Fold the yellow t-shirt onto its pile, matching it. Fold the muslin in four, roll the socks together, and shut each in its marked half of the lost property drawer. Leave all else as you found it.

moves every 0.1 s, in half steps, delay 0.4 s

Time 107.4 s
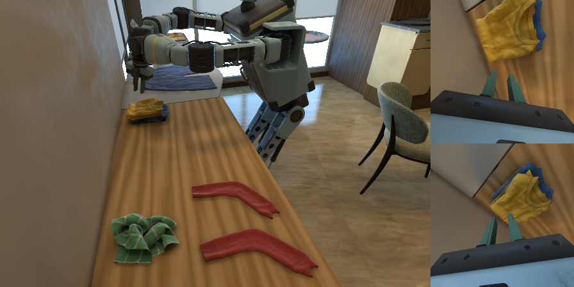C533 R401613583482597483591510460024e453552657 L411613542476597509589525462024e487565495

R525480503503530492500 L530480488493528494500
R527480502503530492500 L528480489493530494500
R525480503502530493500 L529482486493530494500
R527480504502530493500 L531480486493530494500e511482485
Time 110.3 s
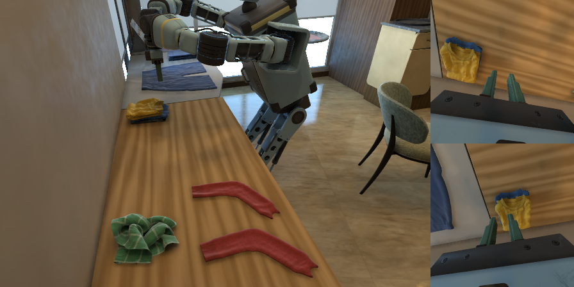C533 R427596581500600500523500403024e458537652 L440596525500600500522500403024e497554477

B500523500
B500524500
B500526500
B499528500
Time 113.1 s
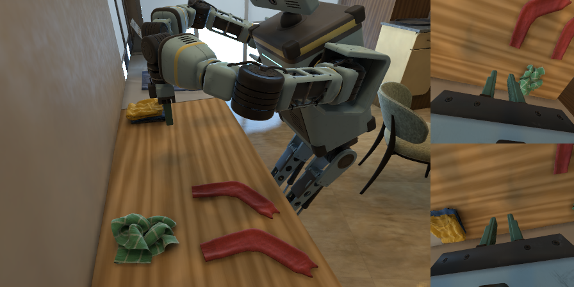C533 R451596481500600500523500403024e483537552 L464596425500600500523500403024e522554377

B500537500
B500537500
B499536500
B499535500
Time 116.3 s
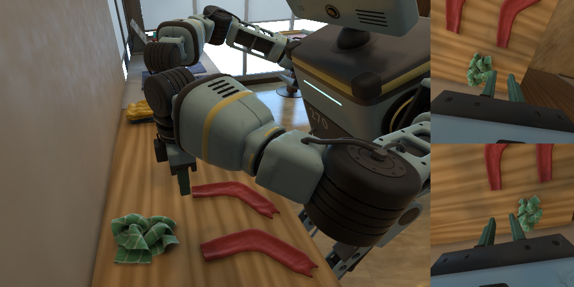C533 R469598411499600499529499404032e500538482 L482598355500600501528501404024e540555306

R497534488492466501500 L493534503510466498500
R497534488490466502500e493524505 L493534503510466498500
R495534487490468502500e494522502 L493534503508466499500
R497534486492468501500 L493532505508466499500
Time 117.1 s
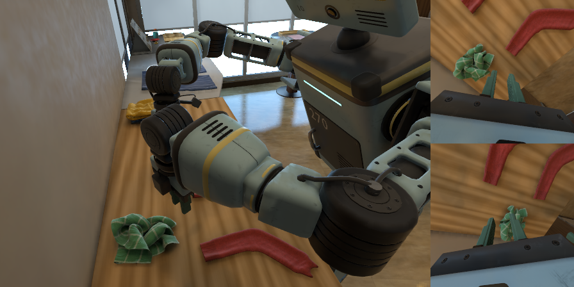C533 R467612405501599485571489430032e496550484 L479612356499599514571511431024e541564303

R495536483491466506500 L490534506509466496500
R495538481491468506500 L490538506509468494500
R495540481490468506500e496526491 L488540509510468492500
R495540481490468508500 L486540514510468492500e495518509
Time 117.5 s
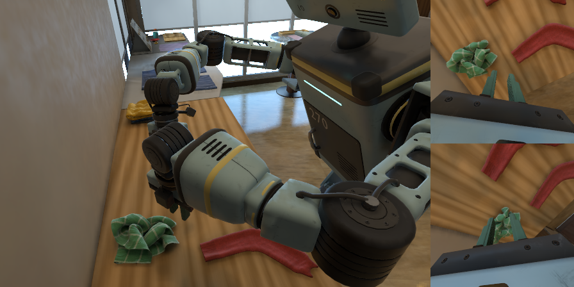C533 R466619403504598479585486449032e495555485 L477619358496598520585514449024e542568303

R494540479491468510500 L485540517510468492500
R493538477491466510500 L485540517510466492500
R493540477490466508500 L485542517510466492500
R492540475490468508500 L483538517510468494500
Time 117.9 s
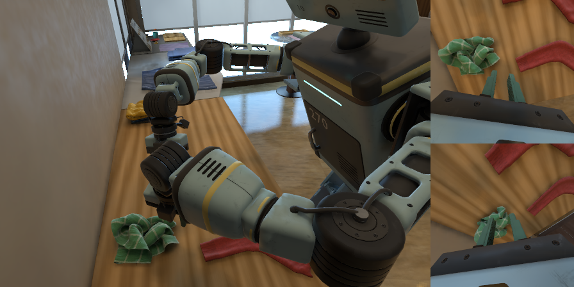C533 R465627399505596474595487473032e494562483 L474627359496597526596511473024e541573303

R493540477490468508500 L484538519510468492500
R493536477490468508500 L485538521508468493500
R495530481492474507500 L486530518507474495500
R495522487494482507500 L492522512505482496500
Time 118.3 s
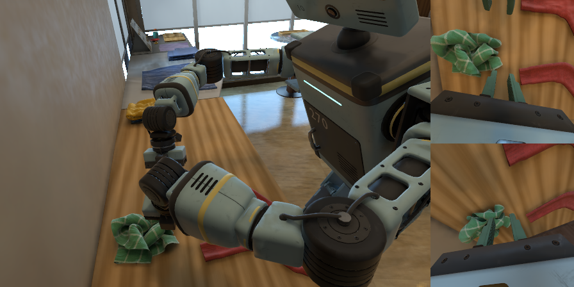C533 R464636394506595468600493499032e494569480 L471636363494595532600506499024e540578306

R497510493 L496510506504490499500
R499502496498498501500
hold
hold
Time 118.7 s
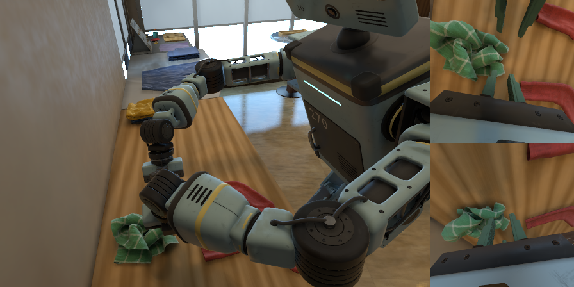C533 R462643389508593464598499520032e494577475 L468643367492593536598501520024e538583309

R499508503 L497510497
R497520503 L496520495
R495532504 L494532496
R496538501e502516488 L492538497
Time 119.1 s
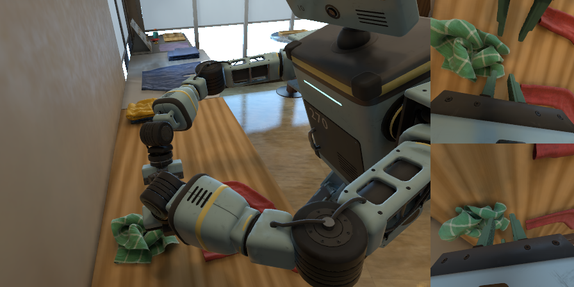C533 R462644388508593463597500523032e495578475 L467644368491593536597500523024e538584310

R497542499502498499500e505516485 L493542498
R500540496 L494542502
R503532490500500500500 L496536506
R502520488 L498524507
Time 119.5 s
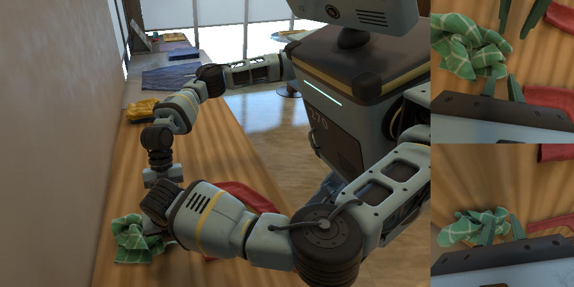C533 R461650389508593463597500522032e495581474 L466650367491593536597500523024e538587311

R502510493 L500512504
hold
R500500500
hold
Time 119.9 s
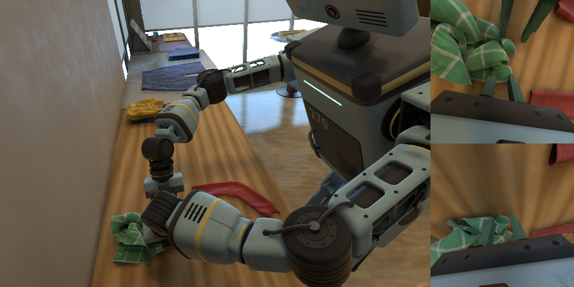C533 R461657387509593464597500523032e496585470 L465657368491593537597500523024e537591314

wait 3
R499502498 L500502500
R501504497
R501506497 L499504503
R499506498
R499506498
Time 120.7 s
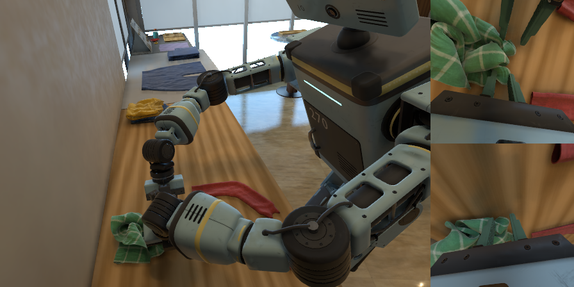C533 R461657387509593464597500523032e496585470 L465658368491593536597500523024e537591314

L500502500
R502504499 L500504500
R501506497 L501506502
R501508497 L499504503
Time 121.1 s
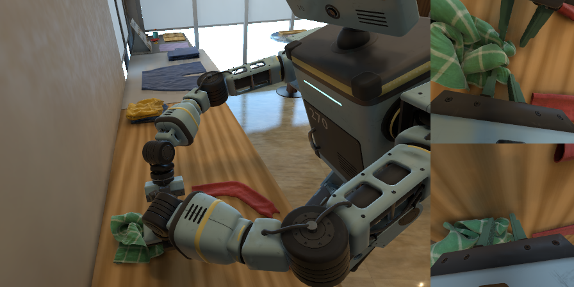C533 R461659386509593464597500523032e496586469 L465659368491593536597500523024e537591315

L499504503
hold
hold
hold
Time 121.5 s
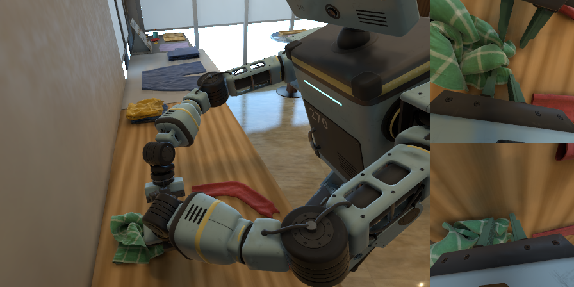C533 R461659386508593463597500523032e497586469 L465659368491593536597500523024e537591315

L500506500
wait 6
R501506502501500497493 L500506500499502498493
hold
R500504500502500499493 L500504500500500500493
hold
R504504500499498498493 L499506498500500500497
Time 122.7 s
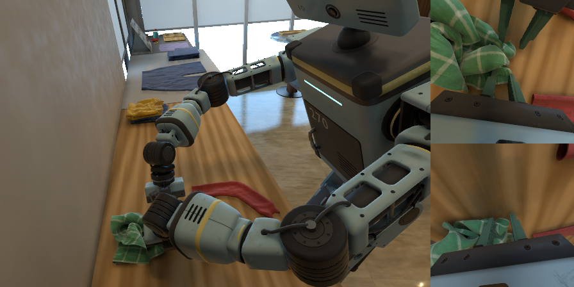C533 R461659386508593463597501523032e497587469 L465659369491593536597500523024e537592315

hold
R502504499500500500496 L500506500500500500497
R502506499
R502506499501500497497 L502506499
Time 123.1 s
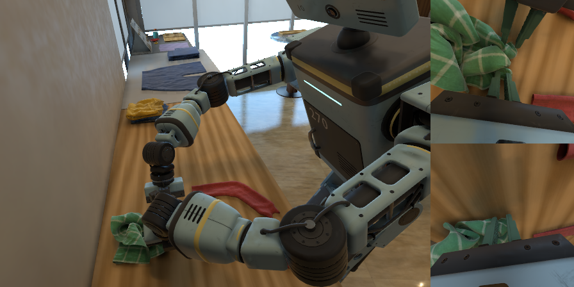C533 R461659386508593464597500522012e497587469 L465659369492593537598500522005e537592316

hold
hold
R500506500500500500500
hold
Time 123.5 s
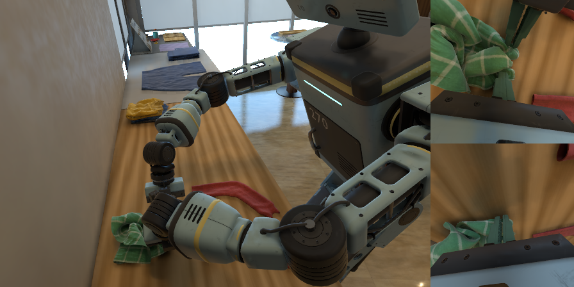C533 R461659386508593463597501523005e497587469 L465659369491593537598500522000e537592316

R500506500500500500504 L500508500
hold
L501506497
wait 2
L500508500
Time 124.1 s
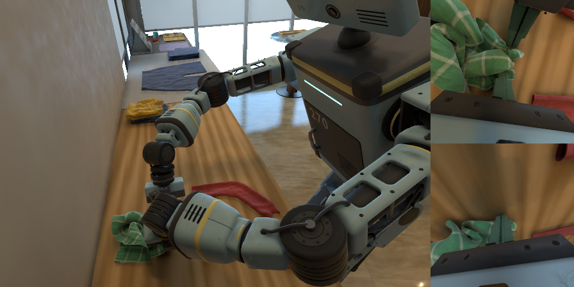C533 R462659386509593463597500523002e497587469 L465659369491593537598500522000e537592316

hold
L501506497
hold
hold
L500508500
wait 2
R501494502502500499500
R502484506504500500500
R501468513505500502500
R501462523507500502500
R498462533507500502500
R496470540506500500500
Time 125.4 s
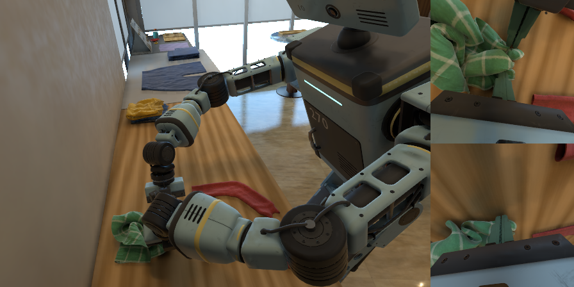C533 R462658386509593464597500523002e496585469 L465659369491593537598500522000e537592316

R497476546504500500500
R497478546504500500500e496476540
R497482548504500500500e498476537
R497486548506500500500
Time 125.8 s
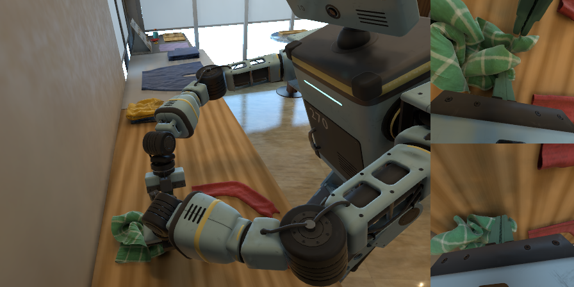C533 R462650392507595469597500523002e495580476 L465659369491593537598500522000e537592316

R496490551506500500500
R494492552507500502500
R493494552507500502500
R492496550507500502500
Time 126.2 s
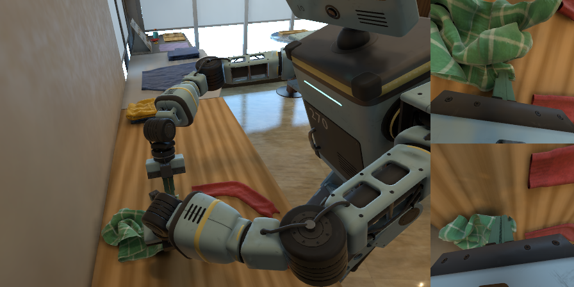C533 R461646403506596472597500523002e495575485 L465659369491593537598500522000e537592316

R493498542507500502500
R494500528506500500500
R497502514
R498502505
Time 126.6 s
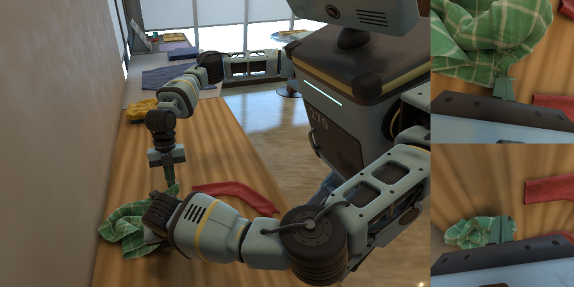C533 R461644412506597476597500523002e495574491 L465659369491593537598500522000e537592316

Re500492500
hold
hold
hold
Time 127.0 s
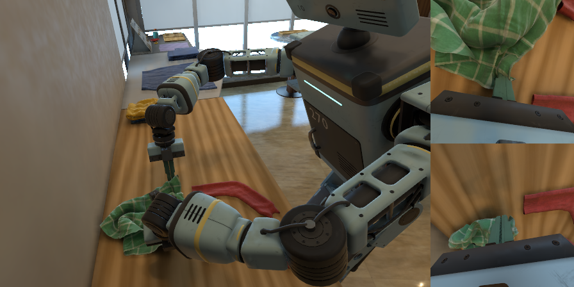C533 R459644419505598480597499523002e496573494 L465659369491593537598500522000e537592316

hold
hold
R497502499
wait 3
L500496496497500499528
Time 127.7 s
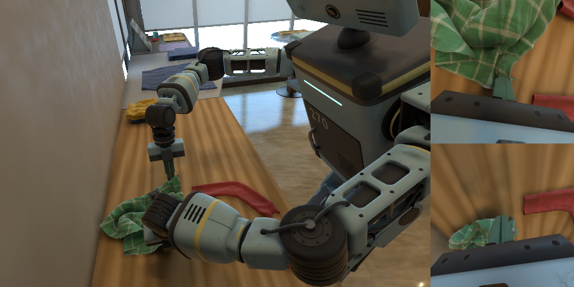C533 R459644419505598480597499523002e496572494 L465659369491593537598500522000e537592316

L503490490492498497500
L502480488488498496500
L503472492483500496500
L502474495479500495500
L501480497474500495500
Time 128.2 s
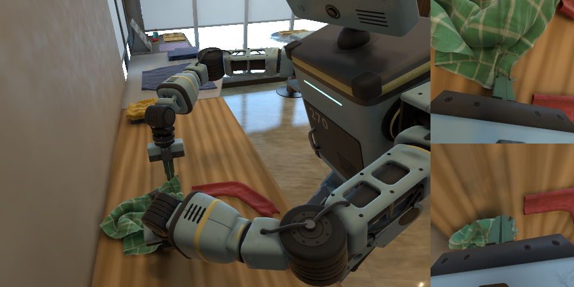C533 R459644419505598480597499523002e496572494 L465659369492593536598500522000e537591316

L502482499474500493500
L502482499476500494500
L502484499479500495500
L500490500483500496500
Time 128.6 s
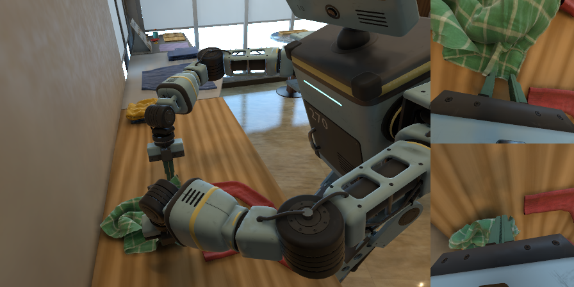C533 R459644419505598480597499523002e496572494 L466654367495597522597500523028e533584318

L500496500
hold
hold
hold
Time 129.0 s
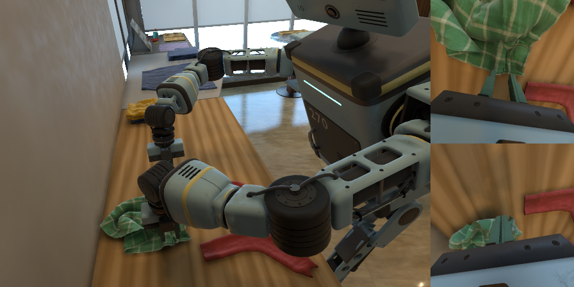C533 R459644419505598480597499523002e496572494 L466650366498600507597500523028e530581323

L508502503
R500500500 L516504509498500501500
L522512513496500500500
L525518514496500500500
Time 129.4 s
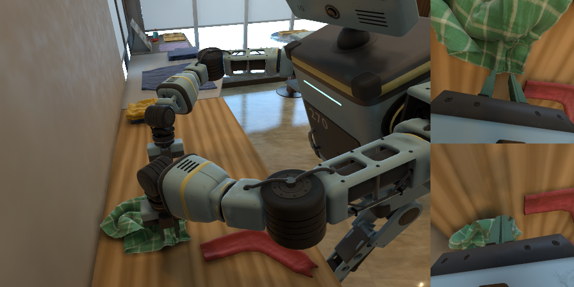C533 R459644419505598480597499523002e496572494 L466650366500600503597500523028e530580324

L522528513497500499500
L516534507
L508532503
L503522501
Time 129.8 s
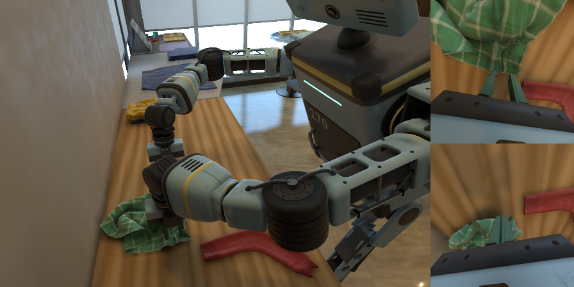C533 R459644419505598480597499523002e496572494 L469651368499600502597500523028e530580323

L501512502
hold
hold
hold
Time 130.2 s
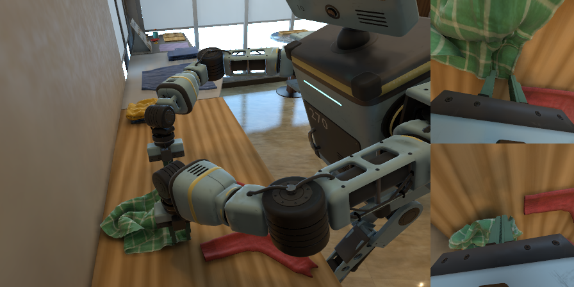C533 R459644419505598480597499523002e496572494 L472658370500600500597500523028e531584324

L500502500
L500504500
L500506500
L500508500
L500508500
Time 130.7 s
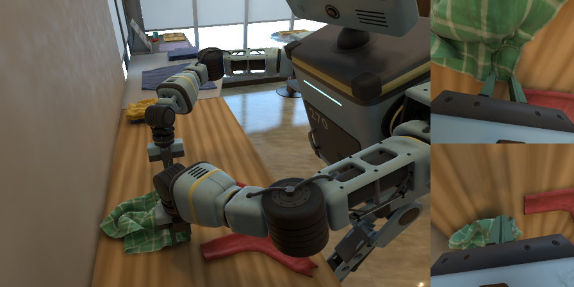C533 R459644419505598480597499523002e496572494 L472659370500600500597500523028e531584324

L500506500
L500508500
hold
hold
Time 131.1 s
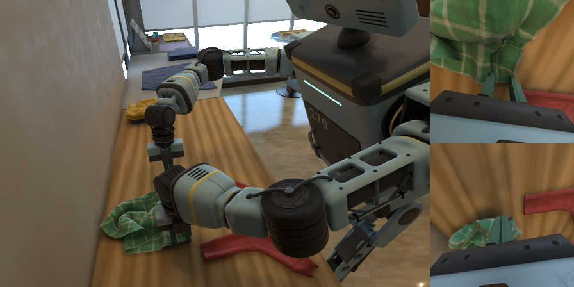C533 R459644419505598480597499523002e496572494 L472660370500600500597500523028e531585324

L500506500
hold
hold
L499506498500500500493
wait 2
L500506500498500501493
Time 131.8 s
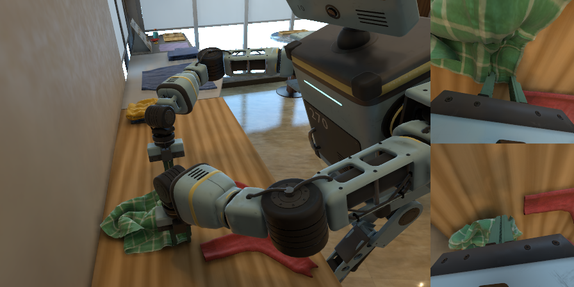C533 R459644419505598480597499523002e496572494 L472660370500600500597500523028e531585324

hold
L502506499500500500495
hold
L500506500500500500497
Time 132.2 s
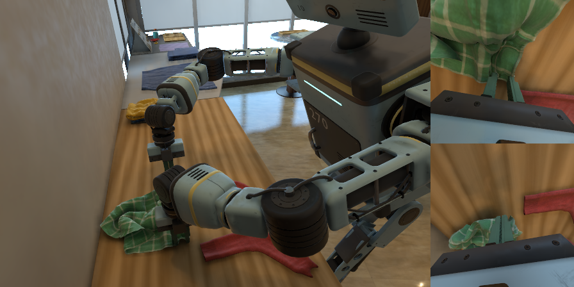C533 R459644419505598480597499523002e496572494 L472660370500600500597500523015e531585324

hold
L499506498500500500497
hold
hold
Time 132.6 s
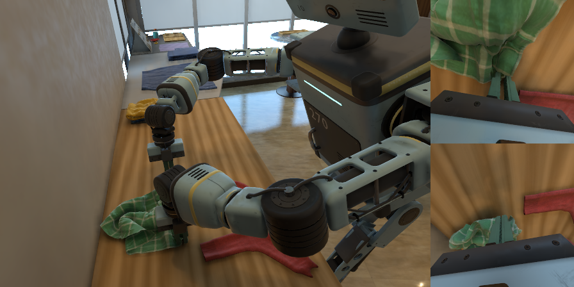C533 R459644419505598480597499523002e496572494 L472660370500600500597500523009e531585324

hold
L502508499
L502506499500500500504
hold
hold
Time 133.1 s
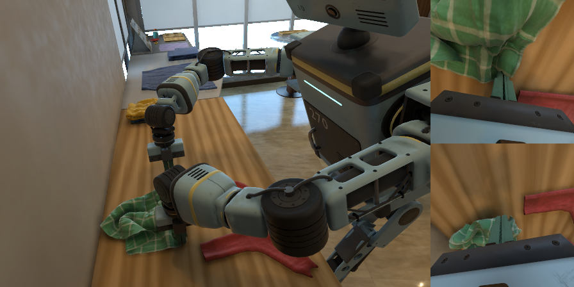C533 R459644419505598480597499523002e496572494 L472660370500600500597500523001e531585324

hold
hold
L501508497
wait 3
L502506499
hold
hold
R500496500 L499492498
R500490500 L499476498502500499500
R498478501499500503500 L495452498504500500500
R498468501 L495436498507500502500
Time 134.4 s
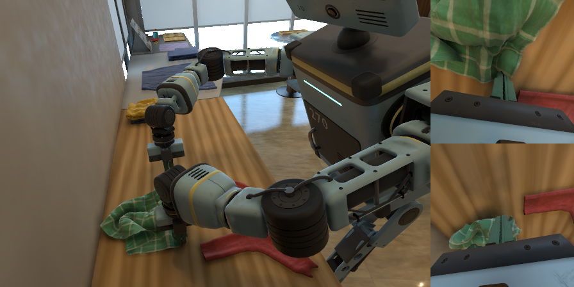C533 R459644419505598480597499523002e496572494 L472660370500600500597500523002e531585324

R499462503 L495432498507500502500
R498460501 L494432496505500502500
R494458500499500503500 L492432497503500503500
R492454501498500505500 L491434495504500505500
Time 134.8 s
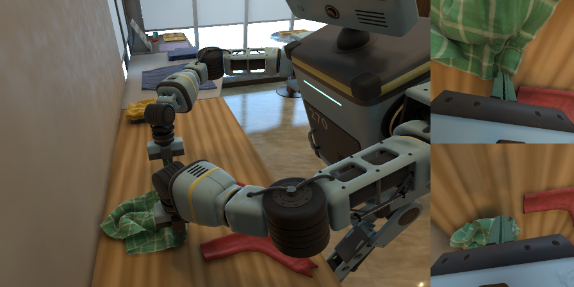C533 R459641419504598480597501523002e496570495 L472653370500600502597500523002e531581321

R492450501498500505500e503470507 L491432495505500507500
R492448501500500504500 L491434493505500507500
R491442499500500504500 L491432493504500505500
R492444501500500504500 L493434494504500505500
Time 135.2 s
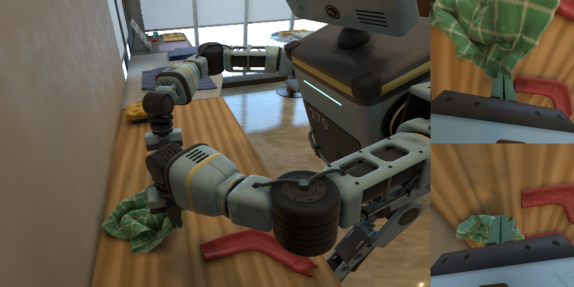C533 R458632419503598479597502523002e496566497 L470638369497600506597502523002e532574318

R492442501498502505500 L493432494502500506500
R496440500498502505500 L495432493502500506500
R498440501500500504500e506468504 L499432496502500506500
R500438500500500506500e508462503 L500432496503500507500
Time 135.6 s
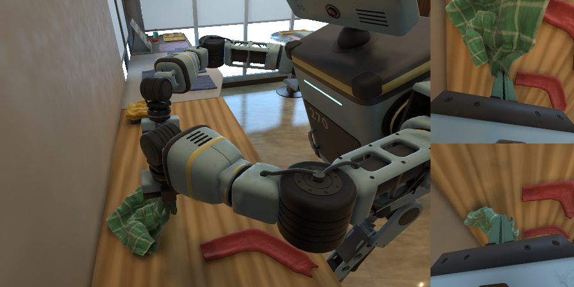C533 R457621419500598479597505523002e497561497 L469625368493599509597505523002e533569315

R502438499498500507500 L500432496503500507500
R503436501498500507500 L501430497503498507500
R503438503500502504500 L504434499502498506500
R501434502498502505500 L505432496502500506500
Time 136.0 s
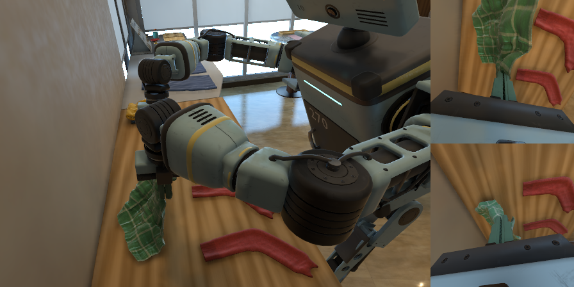C533 R455607420495597478597510522002e498553499 L468608366488599511597509523002e535560313

R503434501498500505500e510466503 L505432496502500506500e505484496
R505432502498500505500 L505432496502500506500e511464496
R507432502500500506500 L507434497500500506500e514456497
R505432502500500506500 L507430497501500508500
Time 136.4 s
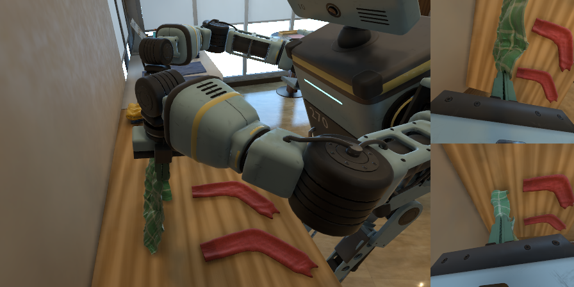C533 R456592420490597477597515521002e500547500 L468593366483598513596514524002e537553311

R505446502500500504500 L506448500502500506500
R503464501 L504466499
R500482500 L500482500501500502500
R500494500498500501500
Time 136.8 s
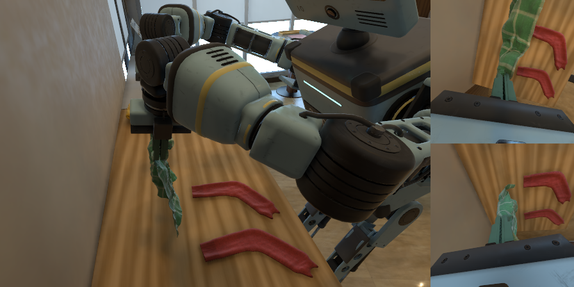C533 R457578420486596476596519521002e502539500 L470578365478596514595518524002e539546310

L500500500
R500500500
hold
hold
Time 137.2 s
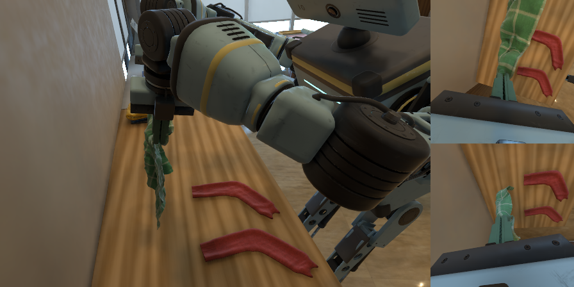C533 R458571421485596475596521521002e503537500 L470572365476596515595520524002e540544310

hold
hold
hold
hold
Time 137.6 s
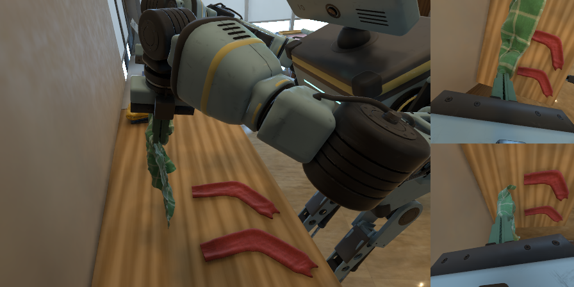C533 R458571421484596475596521521002e503537500 L470572365476596515595520524002e540544310

hold
hold
hold
hold
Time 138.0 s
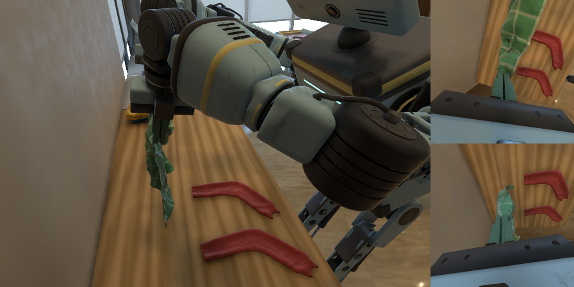C533 R458571421484596475596521521002e503538500 L470572365476596515595520524002e540544310

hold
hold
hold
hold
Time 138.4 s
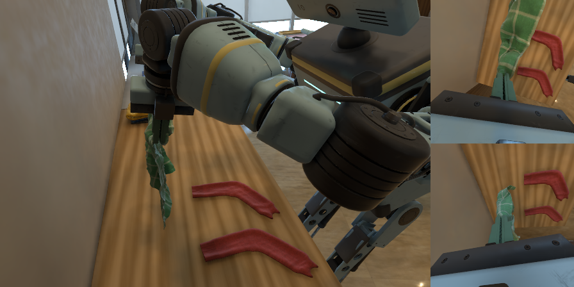C533 R458571421484596475596521521002e503538500 L470572365476596515595520524002e540544310

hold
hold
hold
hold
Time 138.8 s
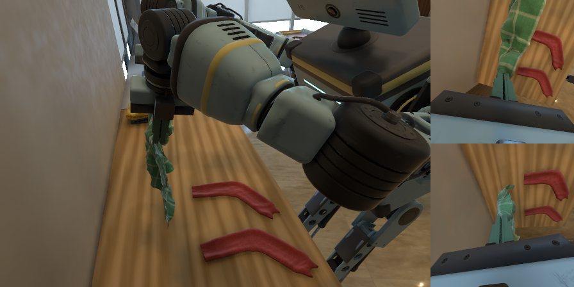C533 R458571421484596475596521521002e503538500 L470572365476596515595520524002e540544310

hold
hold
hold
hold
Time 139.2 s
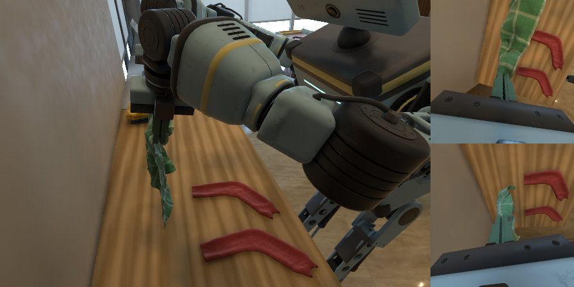C533 R458571421484596475596521521002e503538500 L470572365476596515595520524002e540544310

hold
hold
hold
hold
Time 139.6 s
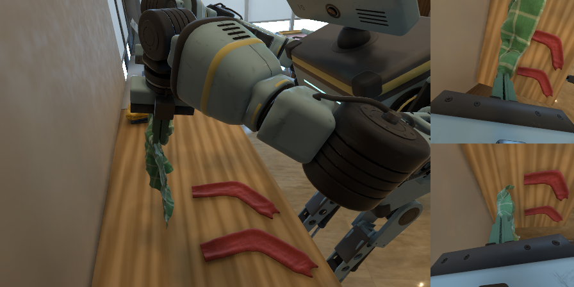C533 R458571421484596475596521521002e503538500 L470572365476596515595520524002e540544310

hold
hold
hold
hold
